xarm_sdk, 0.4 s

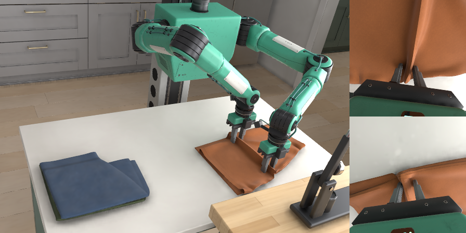R 451 24 17, 1 1 -100, -5 100 1, 30. L 645 31 16, 0 0 -100, -4 100 0, 29. Base. Camera 1428 -873 885, -73 44 -53, 45 89 12
right.set_servo_cartesian([450.9, 24.2, 16.8, 179.7, 0.6, -177.3])
right.set_gripper_position(229)
left.set_servo_cartesian([645.4, 30.6, 16.4, -179.9, 0.1, -177.7])
left.set_gripper_position(224)
base.move(0.0, 0.0, 0.0)

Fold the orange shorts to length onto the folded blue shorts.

right.set_servo_cartesian([450.9, 23.6, 14.0, 180.2, 0.5, -177.3])
right.set_gripper_position(152)
left.set_servo_cartesian([645.2, 31.7, 12.5, -180.4, 0.1, -177.7])
left.set_gripper_position(147)
base.move(0.1, -0.1, 0.0)
